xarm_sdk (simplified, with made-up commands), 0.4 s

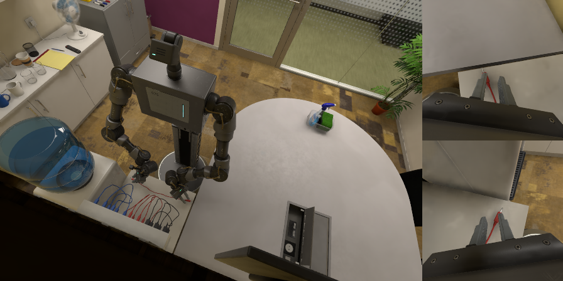R 376 -185 793, 28 -55 -79, -89 -47 0, 25. L 381 195 793, 25 57 -79, 92 -40 0, 25. Base. Camera 702 331 2128, -52 -8 -85, -33 94 11
right.set_servo_cartesian([376.3, -184.5, 792.5, 179.6, -38.0, -62.0])
right.set_gripper_position(193)
left.set_servo_cartesian([381.3, 195.2, 792.7, -179.9, -38.1, 66.4])
left.set_gripper_position(193)
base.move(0.0, 0.0, 0.0)

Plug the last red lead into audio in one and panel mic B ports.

right.set_servo_cartesian([376.0, -186.5, 792.1, 179.7, -38.0, -63.1])
left.set_servo_cartesian([381.4, 196.5, 792.7, -180.0, -37.9, 67.8])
base.move(0.2, 0.0, 0.0)
